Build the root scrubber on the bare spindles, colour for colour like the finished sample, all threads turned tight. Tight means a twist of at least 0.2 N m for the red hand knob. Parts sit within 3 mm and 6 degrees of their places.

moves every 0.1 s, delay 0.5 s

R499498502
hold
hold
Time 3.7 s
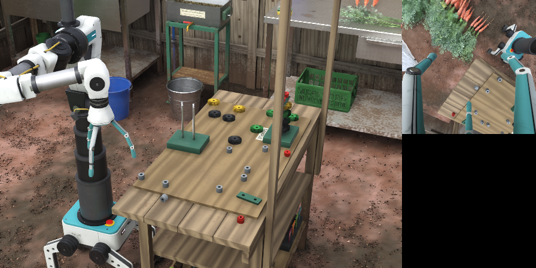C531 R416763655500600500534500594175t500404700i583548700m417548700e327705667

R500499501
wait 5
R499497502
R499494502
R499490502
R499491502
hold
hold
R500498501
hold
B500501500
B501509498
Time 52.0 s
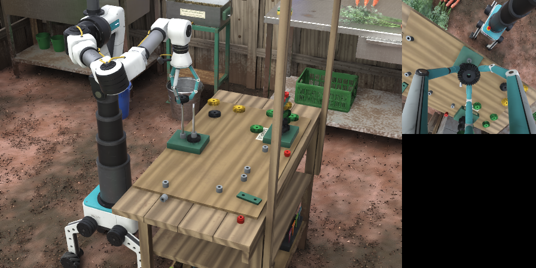C531 R479766772500600500537500593052t500468698i528516699m472516698e421710704

R500505502t500520495i472484491m528483491
R499506502
R499506502
R499506501t500521495
R499506501
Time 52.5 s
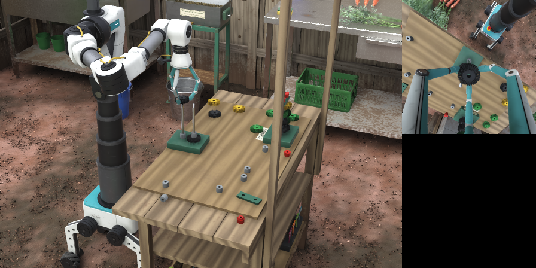C531 R479767772500600500537500593052t500468698i528516699m472516698e421711704

R499506501
R499506502
R500506502
R500505502
R500503502
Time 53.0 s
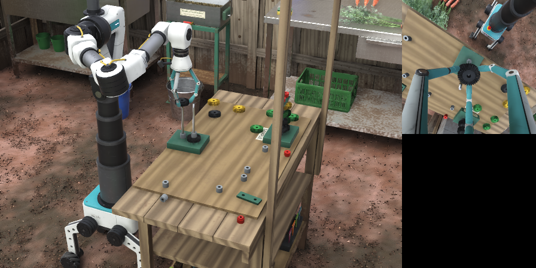C531 R479770772500600500537500593052t500468698i528516699m472517698e421712704

hold
R499500501
hold
hold
R499513502e495505497
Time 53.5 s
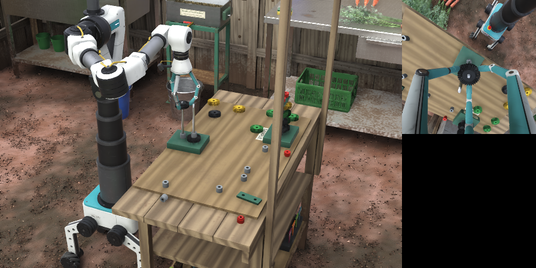C531 R479773772500600500537500593052t500468698i528516699m472517698e421714704

R500527502
R499542502
R500549501
R499553501
R500553502
R499545502
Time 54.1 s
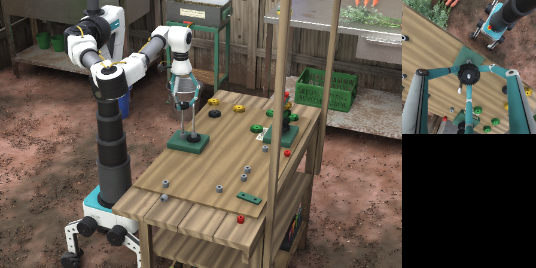C531 R479775772500600500537500593052t500468698i528516699m472517698e420715704

R499534502
R499519502
R500507502501500499500
hold
hold
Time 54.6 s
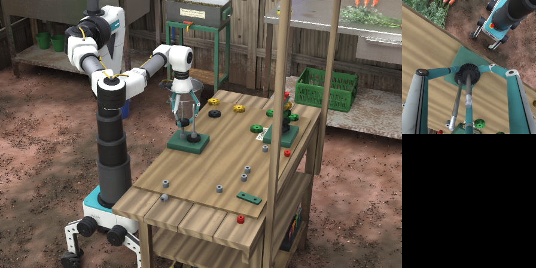C531 R479794772499600500537500593052t500468698i528516699m472517698e419726704

hold
hold
hold
Rt500510498i485492496m515491496
Rt500499500i500500501m500500501
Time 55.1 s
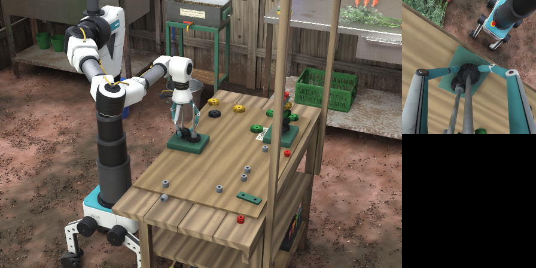C531 R479805772500600500537500593052t500467698i528516699m472516698e417731704

R499498501i501500500m499500500
R499498501t500499500i501501500m499501500
Rt500499500i501501500m499501500
Rt500498500i502501500m498501500
Rt500495500i505503500m496503500
Rt500496501m496502500
Rt500497501m497502500
hold
R500494501
R500485501
R500469501e501482497
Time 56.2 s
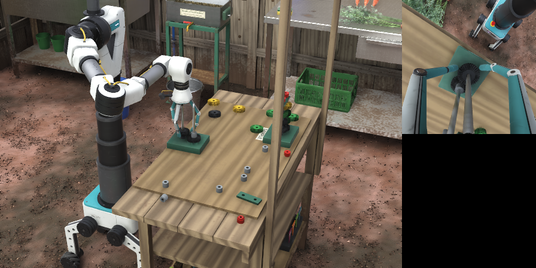C531 R479805772500600501537499593064t500461698i533519699m467519699e417731704

R499453502e502472496
R499440502
R499434502
R499433501
R499435501
R502445497
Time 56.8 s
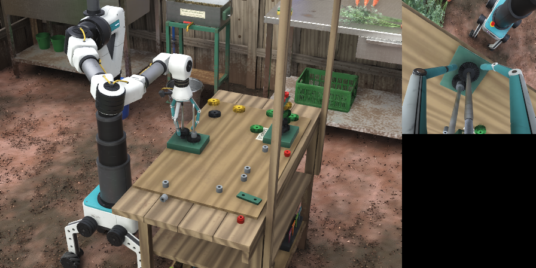C531 R479800772500600501537499593068t500459699i535520699m465520699e418729704

R505460489
R511479476
R517498460
R522512449
R524522444
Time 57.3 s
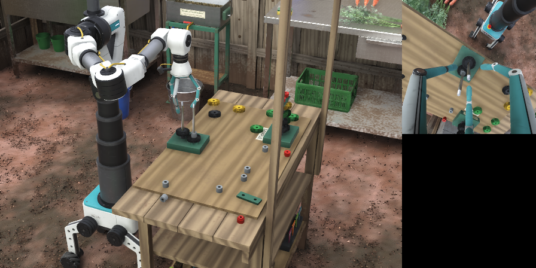C531 R479773772501600501537499593068t500459699i535520699m465520699e420714703

R524526444499500500500e483512493
R524528445
R524529446
R523531446
R523532446
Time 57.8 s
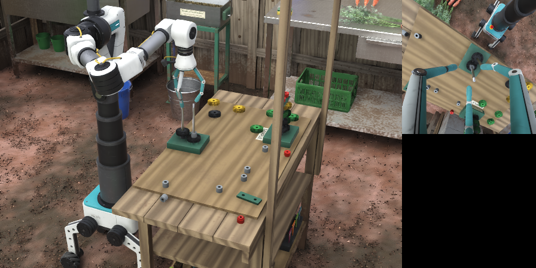C531 R484765760500600501537499593068t500459699i535520699m465520699e416711701

R523532446
R523533447
R523533447
R523533448e512510506
R523533448e516509508
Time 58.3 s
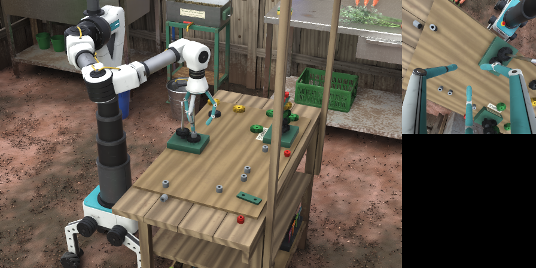C531 R495778734499600501537499593068t500459699i535520699m465520699e411716700

R523533449
R522532450
R519528457
R514521467
R508513480
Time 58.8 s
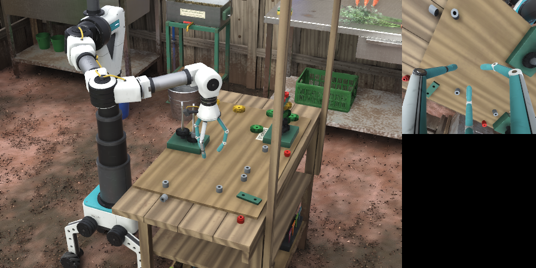C531 R505793710499600501537499593068t500459699i535520699m465520699e414722701

R504506491
hold
hold
hold
hold
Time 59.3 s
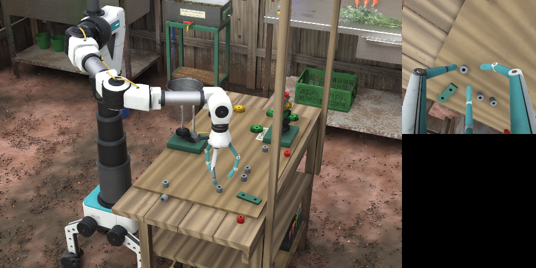C531 R514807689499600501537499593068t500459699i535520699m465520699e424726707

R498503502t500505500i496498500m504497500
R497509502t500511500i491495500m509494500
R496513502t500512500i490494500m510494500
R497514502t500503500i497498500m503498500
R498513502t500513497i483490496m517490496
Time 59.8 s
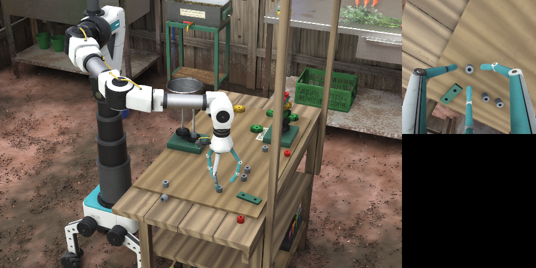C531 R515809686500600500537500593068t500459699i535520699m465520699e425727708

R499512502t500503500i497498500m503498500
R499507502t500510498i488493497m512493497
Rt500496501i506504502m494504502
Rt500496501i505503502
hold
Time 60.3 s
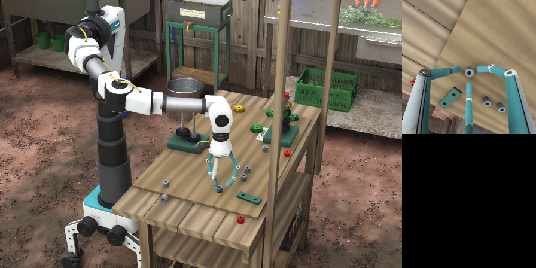C531 R514814686500600500537500593047t500470699i526515699m474515699e425729708

hold
Rt500502500i498499500m502499500
Rt500508500i492496500m507496500
Rt500501500i498499499m501499500
Rt500509498i488493496m511493497
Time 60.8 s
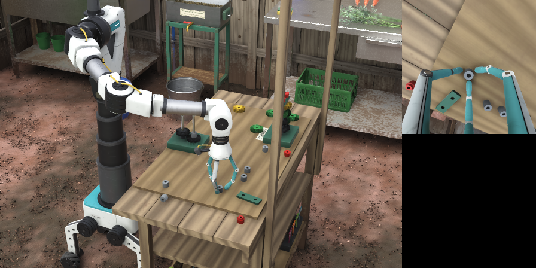C531 R514817686500600500537500593036t500475699i521512699m480512699e425731708

Rt500502500i498499500m501499500
Rt500503501i498499501m502499501
Rt500504499i494497499m506497499
Rt500519493i476486490m525486490
Rt500531487i463478480m538478480
Rt500529488
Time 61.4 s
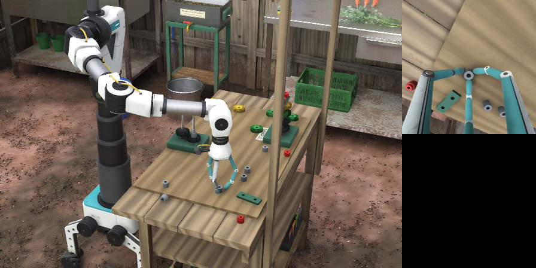C531 R514817686500600500537500593022t500481698i514508697m485508698e425731708

R499497502t500526490i465480482m535479482
R498490506t500525490i466480482m533480482
R495480512t500524491i467481483m533480483
R490469523i468481483m532480483e486487489
R485462533e480484486
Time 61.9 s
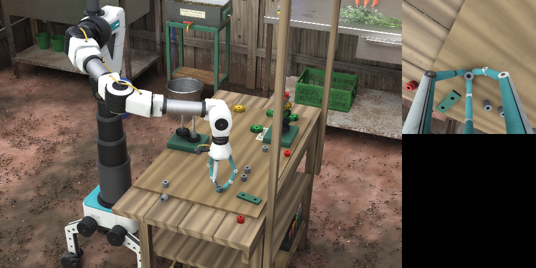C531 R514817686500600500537500593017t500485698i512507698m487508698e425731708

R482458541
R480459546
R480459548
R478462549
R478462550
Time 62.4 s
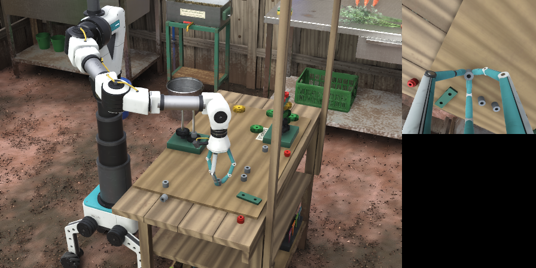C531 R512810691500600500537500593017t500485697i512508698m487508698e422729706

R478464551
R478465551
R478465552e495486497
R477467552t500523492i468481484m532481484
R477468553
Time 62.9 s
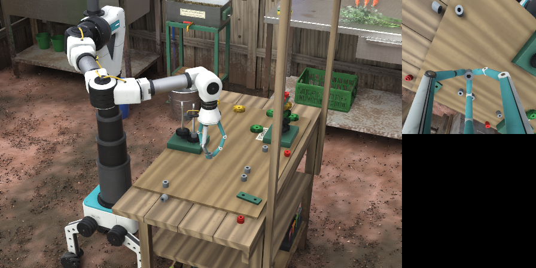C531 R505794709501600499537500593017t500485697i512508698m487508698e413722701

R477470554
R477471555
R477474556t500523492i469482484
R476476556
R476482556t500522492m531482484e515489507
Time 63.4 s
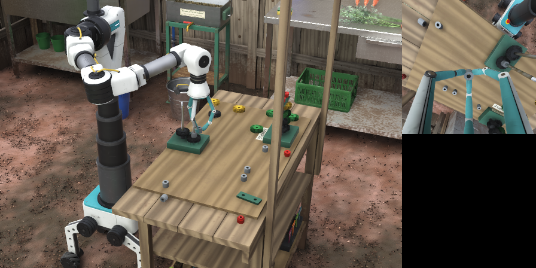C531 R495777733501600499537500593017t500485698i512508698m487508698e410717699

R477488553e515491507
R482496543i470483485e513493507
R487502530i469482484e509501505
R493504517e503501502
R496503508e499504499
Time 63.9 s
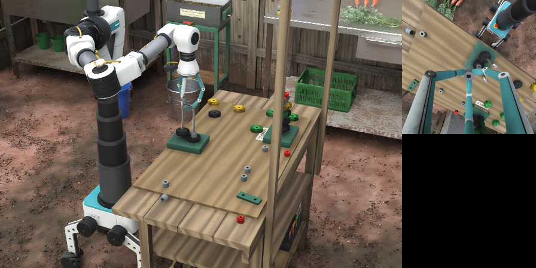C531 R485766757501600500537500593017t500485698i512507698m487508698e414712701

Re497502498
hold
hold
hold
hold
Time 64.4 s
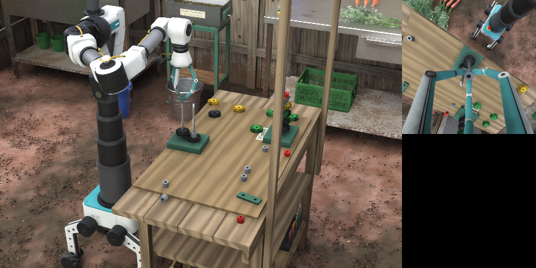C531 R479765772500600500537500593017t500484698i512507698m487508698e421709704

R499500501
R500501502
R500503502
R500505502
R499506502
R499506502
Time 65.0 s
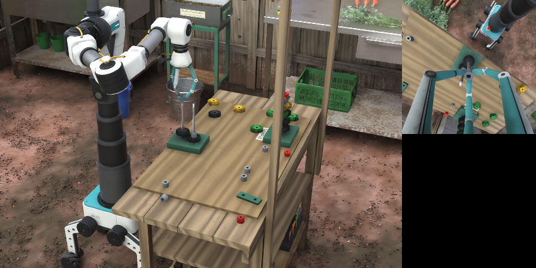C531 R479765772500600500537500593017t500484698i512507698m487508698e421710704

R499506502
R499506502
R500506502
R500506501
R500506501m532481484
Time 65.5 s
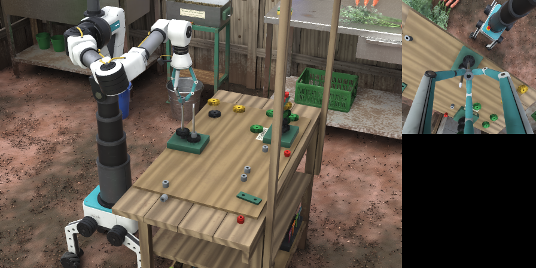C531 R479768772500600500537500593017t500484698i512507698m487508698e421711704

R499506501
R499505502
R499503502
hold
hold
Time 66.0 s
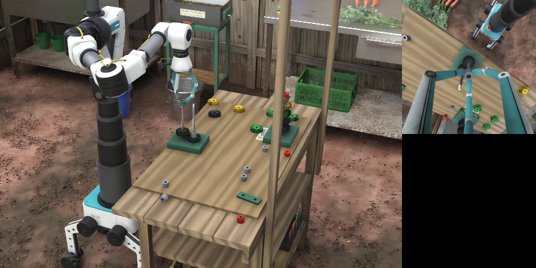C531 R479771772500600500537500593017t500484698i512507698m487508698e421713704

hold
R499511501
R499524501
R499538501
R500544501
R500547502e494523500
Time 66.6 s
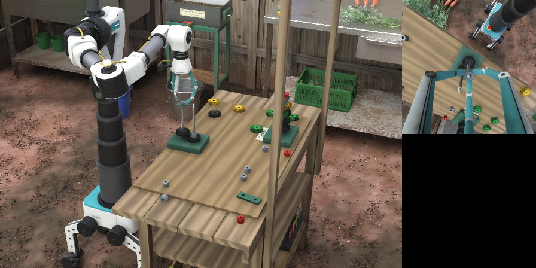C531 R479773772500600500537500593017t500484698i512507698m487508698e420714704

R499546501
R499538502
R499529502t500521493i468482484
R500516501
hold
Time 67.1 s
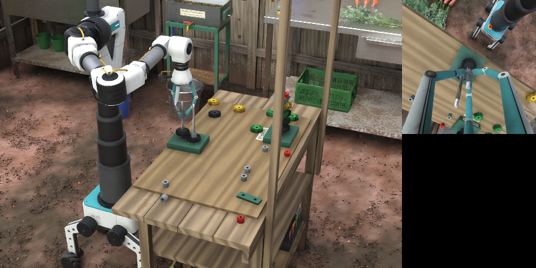C531 R479784772500600500537500593017t500484698i512507698m487507698e419720704

hold
Ri469483484m531483484
hold
Rt500516495i477487489m524487489
R499499502t500505498i492496497m508495497
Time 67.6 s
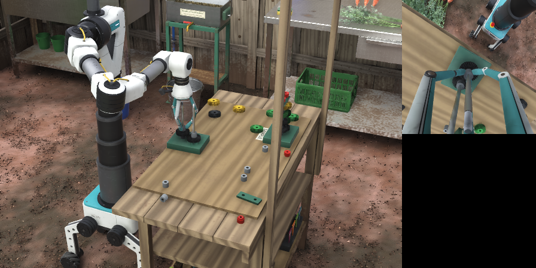C531 R479800772500600500537500593017t500484698i512507698m487507698e418728704

R499498502t500499500i501500500m499500500
Rt500499500i501501500
Rt500499500i501501500m499501500
Rt500498500i501501500m499501500
Rt500494500i506503500m494503500
Rt500488501i512506501m489507501
Rt500483501i515509501m485509501
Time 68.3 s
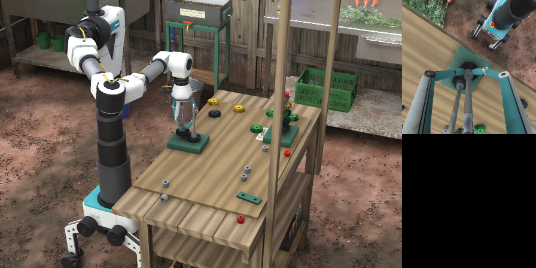C531 R479800772500600500537500593021t500482698i514508698m485508699e418728704

Rt500482501i516510501m484509501
Ri512507500m488507500
hold
hold
hold
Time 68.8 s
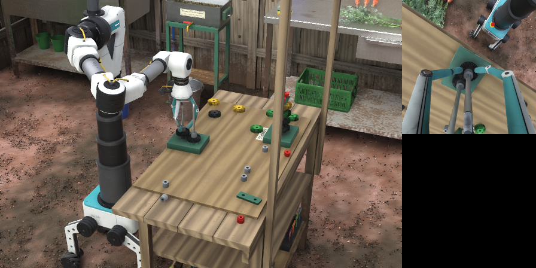C531 R479800772500600500537500593041t500472699i523513699m477513699e418728704

R500498501
R500490501
R500480501
R499464502
R499450502
R499440502
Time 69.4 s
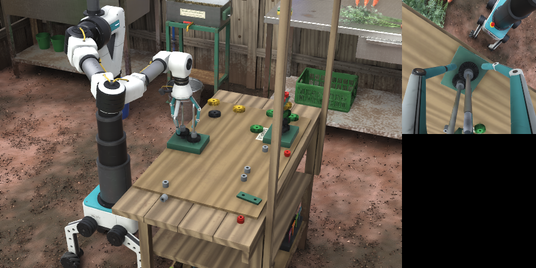C531 R479800772500600500537500593073t500457700i537522699m462522700e418728704

R500437502
R500439502e504464501
R502445502e505467503
R511458505499499501500
R524473510500497501500
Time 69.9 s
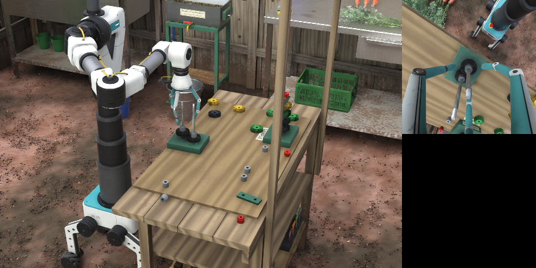C531 R479787772500600500537500593074t500457700i537522699m462522700e419723704

R540489515500495500500
R552501519500493500500
R557511521499492500500
R558516522499492500500
R557520521500492499500
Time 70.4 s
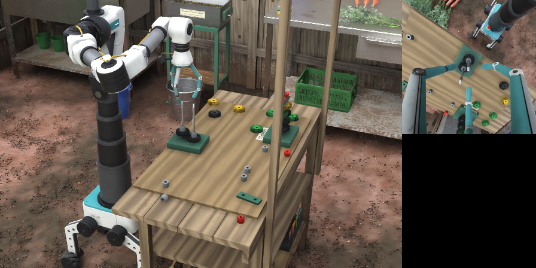C531 R481764773500600500536500593074t500457700i537521699m462522700e422709705

R556523520500491499500
R555525520500491498500
R555527519500491498500
R553529519500492498500
R552532519500492499500
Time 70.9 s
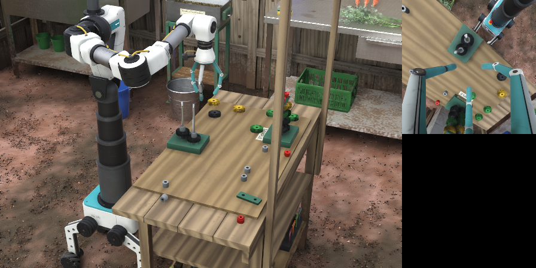C531 R504766781499600500526501597074t500457700i537522699m462522700e439709716

R551534519499492499500e526511544
R550536518499491499500e524512547
R547539517499491498500e524513550
R544541516500491498500
R540544514500492498500
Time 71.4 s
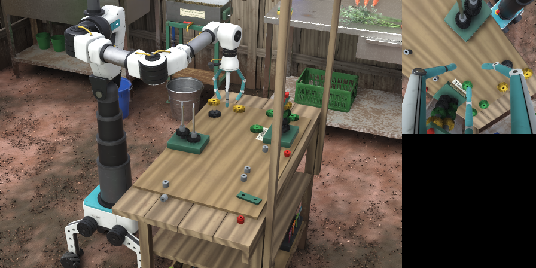C531 R529778788499600500513500599074t500457700i537521699m462522700e454715733

R534544512500493499500
R524538509500495499500
R515528507
R507516503
hold
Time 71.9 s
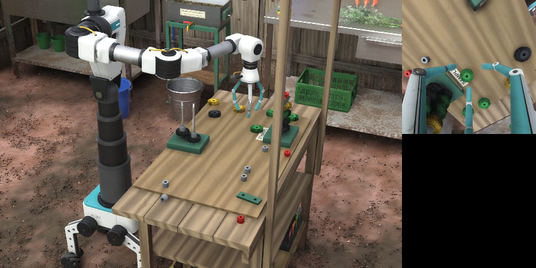C531 R548793795499600500501500600074t500457700i537521699m462522700e466721755

hold
hold
hold
hold
hold
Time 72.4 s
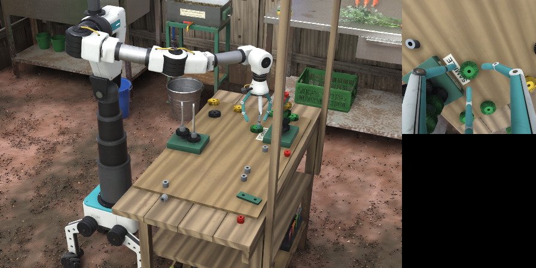C531 R559809798499600500494500600074t500457700i537521699m462522700e471727774

R498499501
hold
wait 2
R498508502t500502500i498499500m502499500
R498516503t500508499i490494499m510494499
R498521503t500502500i497498500m503498500
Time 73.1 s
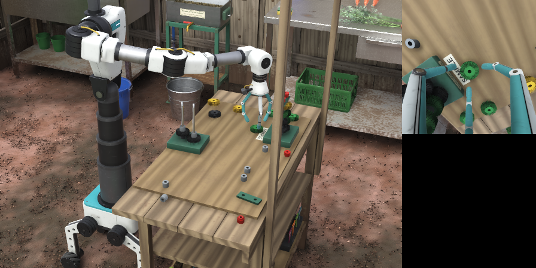C531 R559809798500600500494500600074t500457700i537521699m462522700e470727774

R499518503t500499500i501501500m499500500
R499512501
hold
R499500501
hold
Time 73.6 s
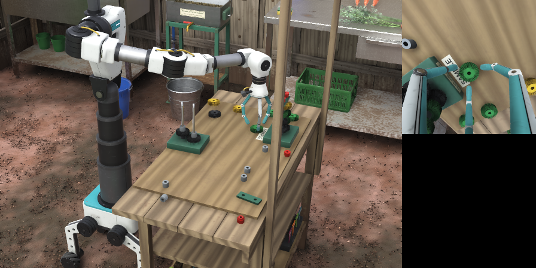C531 R559812798500600500494500600067t500460699i534520699m465520699e470729775

hold
R498499501t500505500i496497500m504498500
hold
Rt500505500m504498500
Rt500505500i496498500m504498500
Rt500500501i499500500m501500500
Rt500512497i484491496m516491496
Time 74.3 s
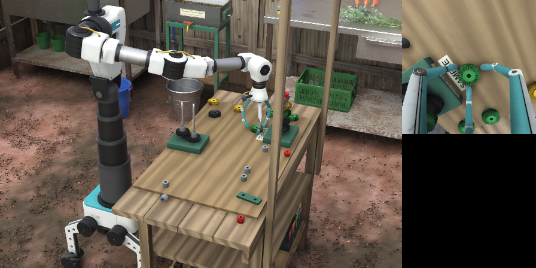C531 R559817799500600500494500600068t500459699i535520699m465520699e470732777

Rt500525493i469482490m531482490
Rt500530490i463479486m537479486
R497493501t500524493i468480488m533481488
R495484500t500520495i472482491m529483491
R490471497500502499500t500518496i474483492m527484492e499486472
